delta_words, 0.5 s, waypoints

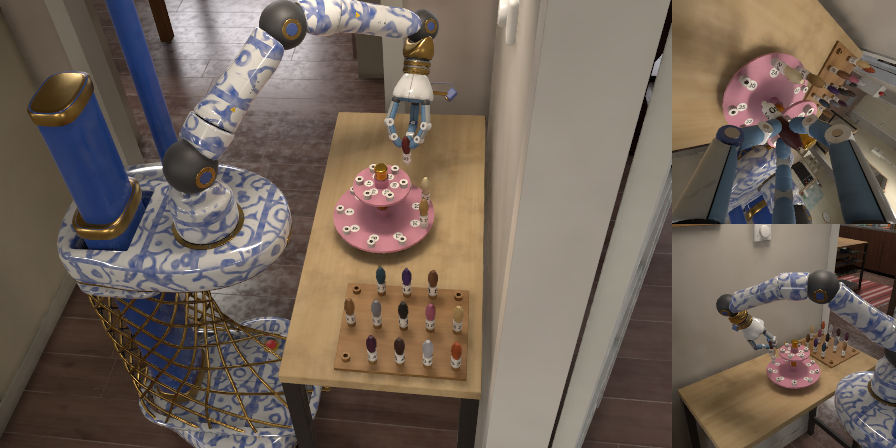R 68 1069 1245, -18 77 -61, -24 -63 -74, 14, tips 0 -12 145, 14 8 146, -15 8 146. Base. Camera 2070, -6 73 68, 100 9 0

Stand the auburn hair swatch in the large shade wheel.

R down 54 away 1 tipaway 0 close 14t500504498i487498495m514496493 B500500500
